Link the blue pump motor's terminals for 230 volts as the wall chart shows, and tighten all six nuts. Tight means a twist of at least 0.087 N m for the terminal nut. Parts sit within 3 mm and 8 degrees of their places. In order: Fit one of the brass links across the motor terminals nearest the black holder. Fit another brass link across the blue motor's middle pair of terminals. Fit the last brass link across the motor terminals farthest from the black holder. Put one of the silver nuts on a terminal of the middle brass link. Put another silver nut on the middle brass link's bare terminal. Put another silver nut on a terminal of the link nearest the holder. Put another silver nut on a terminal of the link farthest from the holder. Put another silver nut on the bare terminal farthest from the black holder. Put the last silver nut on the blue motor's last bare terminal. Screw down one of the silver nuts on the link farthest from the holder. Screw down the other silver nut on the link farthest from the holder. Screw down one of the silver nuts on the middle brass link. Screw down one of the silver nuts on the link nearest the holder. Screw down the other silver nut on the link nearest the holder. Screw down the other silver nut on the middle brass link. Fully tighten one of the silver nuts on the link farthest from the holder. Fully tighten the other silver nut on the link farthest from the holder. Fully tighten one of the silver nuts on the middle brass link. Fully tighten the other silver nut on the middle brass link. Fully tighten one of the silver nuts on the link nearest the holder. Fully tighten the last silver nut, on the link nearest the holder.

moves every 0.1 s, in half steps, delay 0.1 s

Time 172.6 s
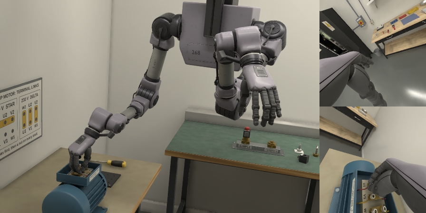C515 R435669614501600500424501435000t515540624i521556625m505555624r488542555l472540551e494610700 L568573512500600500477500597096t515512623i526395624m505394625r484394622l460398603e569585587

R498500495500594500500
R498500495500594500500
R498498495502594501500
R497500497502594501500
R495498496502594501500
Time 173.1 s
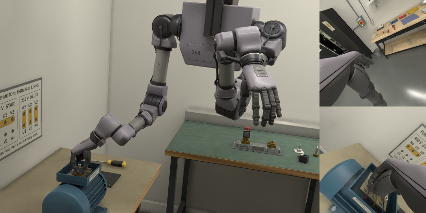C515 R435669613501600500402501518000t515540624i521556625m505555624r488543555l472540551e504613679 L568573512500600500477500597096t515512623i526395624m505394625r484394622l460398603e569585588

R495498496502594501500
R494498498502594501500
R494498500500586500500t501518493m500493497
R496498501500576500500t500509497i500495499m500496499
R495498502502562501500t501500500i500501500m500499500
